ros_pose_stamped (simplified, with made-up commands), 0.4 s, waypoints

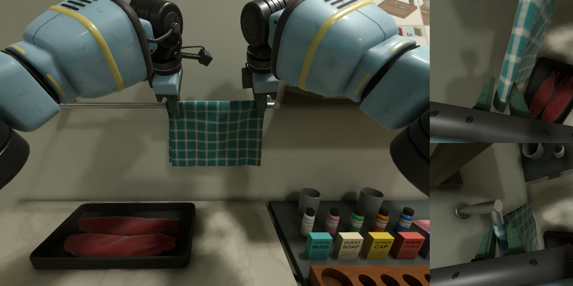R 731 -119 1164, 56 -13 -82, -83 1 -56, 19. L 735 103 1160, 57 0 -82, -82 -1 -57, 25. Base. Head 0 20. Camera 239 0 1242, 94 0 -34, 0 -100 0
right_pose: {position: {x: 0.7306, y: -0.1191, z: 1.1636}, orientation: {x: -0.658, y: 0.690, z: -0.253, w: 0.162}}
right_gripper: {position: 0.0189}
left_pose: {position: {x: 0.7351, y: 0.1028, z: 1.1604}, orientation: {x: -0.678, y: 0.671, z: -0.213, w: 0.212}}
left_gripper: {position: 0.0248}
base: {forward: 0.0000, left: 0.0000, turn_left: 0.000}
head: {pan: 0.000, tilt: 0.350}

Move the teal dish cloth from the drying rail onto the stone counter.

right_pose: {position: {x: 0.7318, y: -0.1190, z: 1.1637}, orientation: {x: -0.658, y: 0.690, z: -0.253, w: 0.163}}
right_gripper: {position: 0.0165}
left_pose: {position: {x: 0.7346, y: 0.1029, z: 1.1589}, orientation: {x: -0.675, y: 0.674, z: -0.214, w: 0.211}}
left_gripper: {position: 0.0217}
base: {forward: -0.0001, left: 0.0002, turn_left: 0.000}
head: {pan: -0.002, tilt: 0.350}
